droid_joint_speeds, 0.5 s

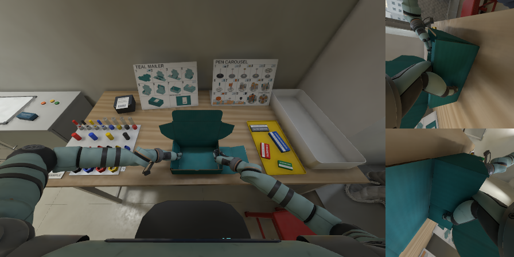R joints 5 40 -42 106 25 -14 -59, 417 -137 49, 88 2 -47, -2 100 0, 0, tips 13 34 104, 17 44 105, 3 44 105. L joints 49 52 -89 105 13 -21 16, 407 103 31, 54 -4 -84, 2 100 -4, 24, tips 13 -31 104, 17 -70 106, 3 -66 106. Torso joints 340. Base. Head 0 49. Camera 89 1 664, 62 0 -78, 0 -100 0

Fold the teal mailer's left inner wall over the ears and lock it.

[0.00, 0.00, 0.00, 0.00, 0.00, 0.00, 0.00, 1.00, 0.000, 0.000, 0.000, 0.000, 0.000, 0.000, 0.000, 0.000, 0.000, 0.00, 0.01, 0.00, 0.01, 0.00, -0.01, 0.00, 1.00, 0.006, -0.036, -0.019, 0.000, 0.023, -0.004, 0.000, 0.015, -0.003, 0.000, 0.000, 0.000, 0.000, 0.00, 0.00]
